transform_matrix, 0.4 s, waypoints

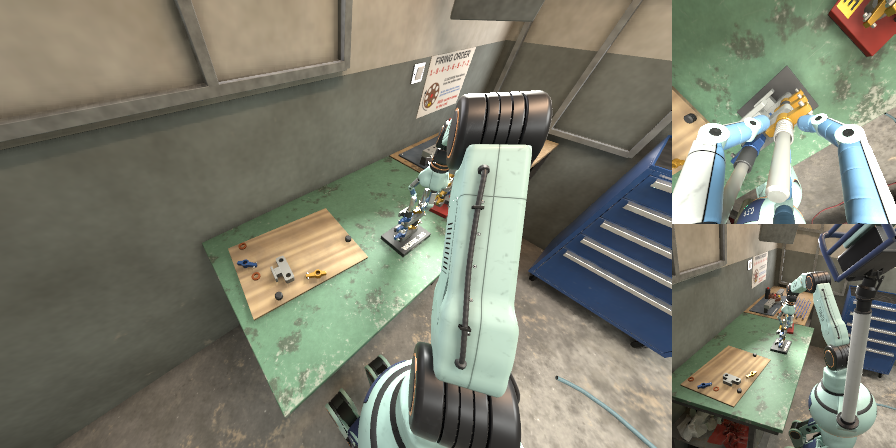R 337 -461 171, 8 1 -100, -94 -34 -7, 38, tips 0 -27 146, 23 13 146, -24 14 146. Base. Head -37 47. Camera 38 162 709, 55 -42 -73, -61 -80 0
matrix: 0.340 -0.938 0.075 0.337 -0.940 -0.340 0.010 -0.461 0.016 -0.074 -0.997 0.171; gripper: 0.038; thumb: 0.000 -0.027 0.146; index: 0.023 0.013 0.146; middle: -0.024 0.014 0.146
base: 0.000 0.000 0.000
head: -0.652 0.815

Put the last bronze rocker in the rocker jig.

matrix: 0.340 -0.938 0.075 0.337 -0.940 -0.340 0.010 -0.461 0.017 -0.074 -0.997 0.184; gripper: 0.039; index: 0.024 0.014 0.146
